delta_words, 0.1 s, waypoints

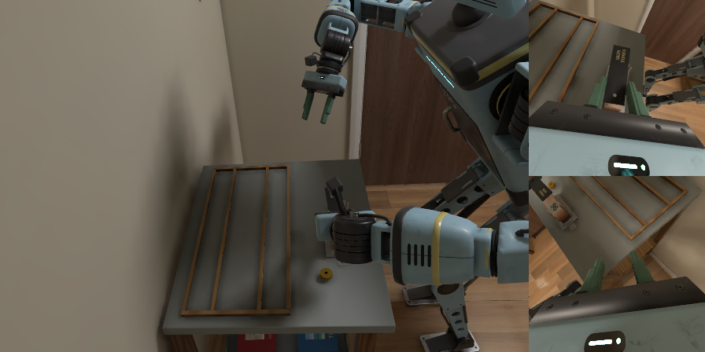R 86 626 1035, -34 75 -57, -85 2 53, 46. L 104 656 672, 0 54 84, 100 -1 1, 35. Base. Camera 754, -5 62 78, 100 9 0

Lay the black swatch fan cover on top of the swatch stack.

R right 1 ccw 1 L right 5 down 2 near 2 cw 2 close 35 B500500500
